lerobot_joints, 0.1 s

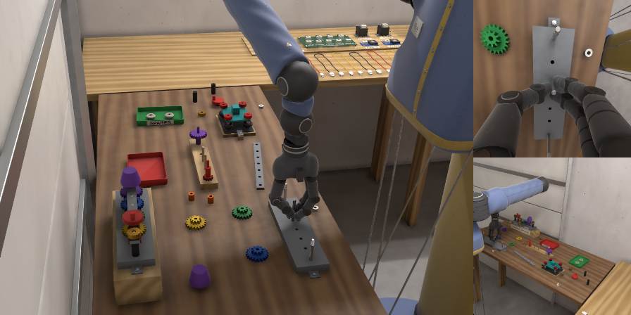R joints 97 2 -114 115 -67 1 21, 504 136 59, -6 -5 -100, -100 0 6, 0, tips 0 -11 176, 15 10 178, -15 6 176. Torso joints 795. Base. Camera 884 1310 915, -17 -85 -50, -98 18 2
{"j1.pos": 97.1, "j2.pos": 2.0, "j3.pos": -113.7, "j4.pos": 114.9, "j5.pos": -67.0, "j6.pos": 1.0, "j7.pos": 20.8, "grip.pos": 0, "thumb_x.pos": 0.0, "thumb_y.pos": -10.8, "thumb_z.pos": 176.0, "index_x.pos": 15.2, "index_y.pos": 10.3, "index_z.pos": 178.2, "middle_x.pos": -15.2, "middle_y.pos": 5.9, "middle_z.pos": 176.5, "t1.pos": 794.8, "forward.pos": 0.0, "left.pos": 0.0, "turn_left.pos": 0.0}

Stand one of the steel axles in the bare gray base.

{"j1.pos": 96.8, "j2.pos": 2.0, "j3.pos": -113.9, "j4.pos": 114.7, "j5.pos": -67.0, "j6.pos": 0.8, "j7.pos": 20.7, "grip.pos": 0, "thumb_x.pos": 0.0, "thumb_y.pos": -7.0, "thumb_z.pos": 174.5, "index_x.pos": 15.2, "index_y.pos": 3.6, "index_z.pos": 175.4, "middle_x.pos": -15.2, "middle_y.pos": 5.7, "middle_z.pos": 176.5, "t1.pos": 794.8, "forward.pos": 0.0, "left.pos": 0.0, "turn_left.pos": 0.0}
